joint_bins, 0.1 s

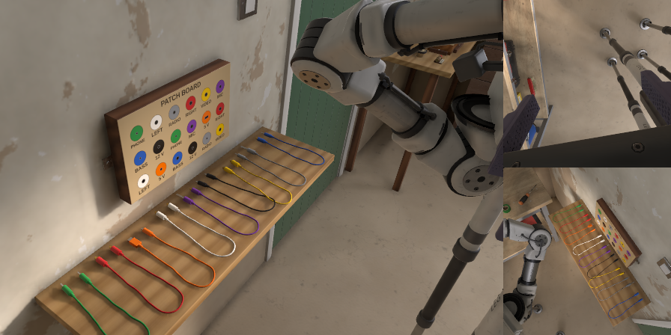R joints -18 119 -46 108 -44 115 -32, 265 306 1315, 0 0 -100, 0 -100 0, 110. Torso joints 687. Base. Camera 417 741 1608, 26 -75 -61, -93 -36 5

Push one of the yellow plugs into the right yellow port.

128 128 128 128 128 128 128 255 128 128 128 128
